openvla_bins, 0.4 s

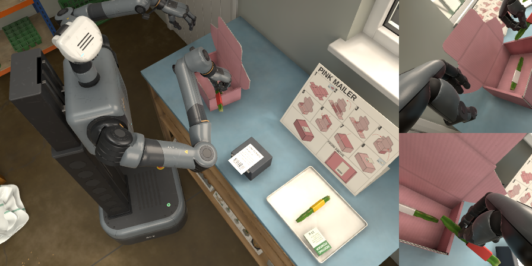R 77 -187 1437, -8 54 84, 97 -14 19, 0, tips 17 41 124, 24 56 125, 6 54 125, -14 43 56. L -63 -462 1521, 31 43 85, -94 -2 35, 38, tips 17 -20 123, 26 -74 125, 6 -74 124, -13 -40 67. Base. Camera 1288, -7 -51 -86

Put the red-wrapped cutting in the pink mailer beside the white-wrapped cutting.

100 63 180 124 106 104 0 128 128 128 128 128 128 128 128 128 128 128 128 128 128 128 128 128 128 101 128 128 128 128 128 128 128 128 128 128 128 128 128 128 128
